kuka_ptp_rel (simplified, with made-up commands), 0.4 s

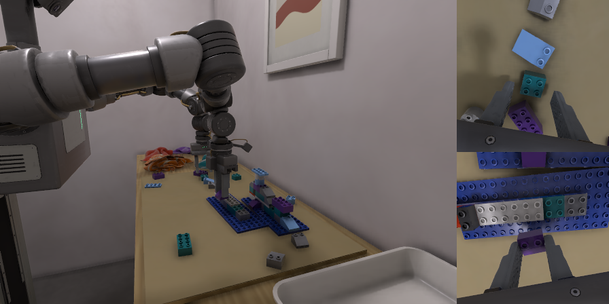R joints 104 7 -111 93 -70 12 -16, 520 -64 86, 0 0 -100, 22 -98 0, 31. L joints 107 32 -126 97 -62 11 -120, 549 286 59, 0 0 -100, -100 5 0, 50. Torso joints 658. Base. Camera 302 -756 361, 32 92 -20, 94 -33 -1

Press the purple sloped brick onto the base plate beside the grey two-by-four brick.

R: PTP_REL {A1 -3.16, A2 -6.05, A3 -2.91, A4 -6.07, A5 3.09, A6 -0.68, A7 5.78}
R: GRIP(0.0)
L: PTP_REL {A1 -0.05, A2 -0.09, A3 0.02, A4 0.04, A5 -0.01, A6 -0.08, A7 0.12}
